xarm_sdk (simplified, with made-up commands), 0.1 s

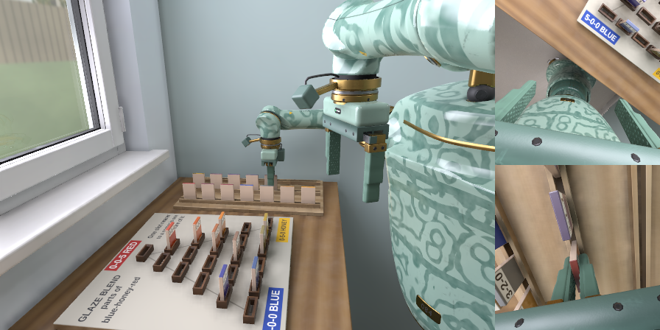R 250 -606 52, 1 0 -100, -45 -89 0, 7. L 328 -14 275, 0 0 -100, -7 -100 0, 110. Base. Camera 611 428 466, -25 -92 -31, -96 28 -4
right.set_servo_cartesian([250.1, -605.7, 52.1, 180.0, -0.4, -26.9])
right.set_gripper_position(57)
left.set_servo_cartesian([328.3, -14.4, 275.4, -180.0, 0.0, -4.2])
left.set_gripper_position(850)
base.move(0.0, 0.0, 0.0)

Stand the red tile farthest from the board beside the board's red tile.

right.set_servo_cartesian([249.8, -605.7, 52.9, 180.0, -0.4, -26.9])
right.set_gripper_position(3)
base.move(0.0, 0.1, 0.0)
